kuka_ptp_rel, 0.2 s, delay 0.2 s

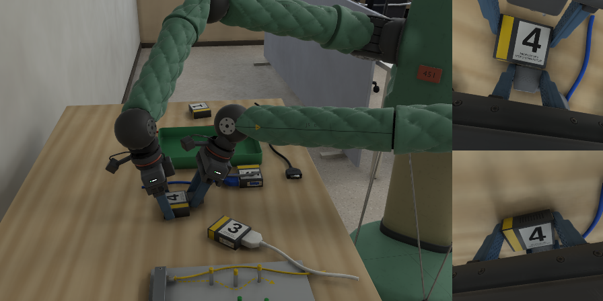R joints -65 134 42 76 129 -74 -120, 872 -470 17, -18 19 -97, -73 -68 0, 76. L joints 91 -9 -96 69 76 -60 36, 817 -432 19, 32 -35 -88, -74 -68 0, 39. Torso joints 511. Camera 1557 114 643, -75 -46 -48, -52 85 0

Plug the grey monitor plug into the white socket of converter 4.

R: PTP_REL {A1 -0.05, A2 -0.08, A3 0.07, A4 -0.05, A5 0.13, A6 0.04, A7 0.01}
R: GRIP(61.7)
L: GRIP(26.0)
